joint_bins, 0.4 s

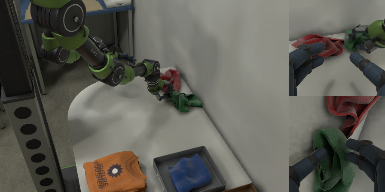R joints -38 25 44 -10 -66 17, 583 109 51, 68 21 -70, 60 39 70, 29, tips 0 -23 146, 12 22 147, -12 22 147. L joints 47 -14 87 70 -105 -12, 429 264 165, 89 -37 -29, -39 -92 -2, 39, tips 0 29 146, 12 -28 147, -12 -28 147. Torso joints 777. Base. Camera 61 -1103 1152, 23 72 -65, 95 -30 0

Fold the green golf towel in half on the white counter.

127 131 122 126 129 131 57 128 128 128 128 128 128 128 128 128 130 129 127 131 126 127 80 128 128 128 128 128 128 128 128 128 128 128 128 128
